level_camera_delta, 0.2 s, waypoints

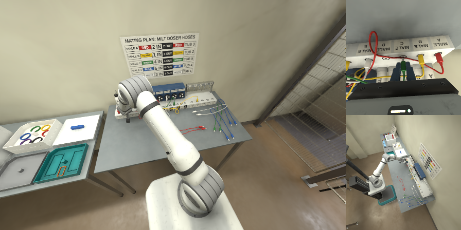R -347 663 685, -17 70 70, -97 -1 -23, 14. Base. Head -17 47. Camera 747, 0 73 68, 100 0 0

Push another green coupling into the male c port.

R500503502500500500487 B500500500 E500499
